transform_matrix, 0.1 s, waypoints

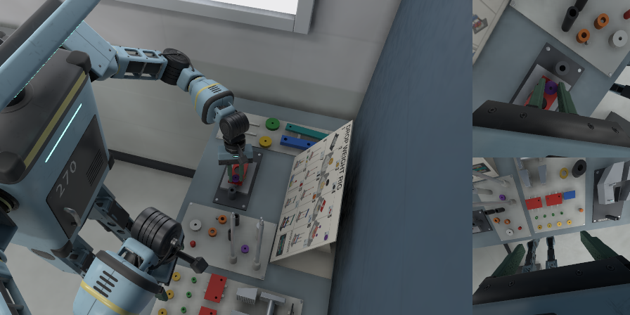R 387 -192 312, 0 0 -100, 0 -100 0, 110. L 442 240 65, 9 -30 -95, -95 -30 0, 25. Base. Camera 593 -460 1182, -12 57 -81, 98 22 1
right matrix: 1.000 -0.001 -0.001 0.387 -0.001 -1.000 0.000 -0.192 -0.001 0.000 -1.000 0.312; gripper: 0.110
left matrix: 0.283 -0.955 0.092 0.442 -0.908 -0.297 -0.295 0.240 0.309 0.000 -0.951 0.065; gripper: 0.025
base: 0.000 0.000 0.000

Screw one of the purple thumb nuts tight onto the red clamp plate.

right matrix: 1.000 -0.001 -0.001 0.387 -0.001 -1.000 0.001 -0.192 -0.001 -0.001 -1.000 0.312
left matrix: 0.281 -0.955 0.092 0.442 -0.909 -0.296 -0.293 0.240 0.307 -0.002 -0.952 0.065; gripper: 0.035
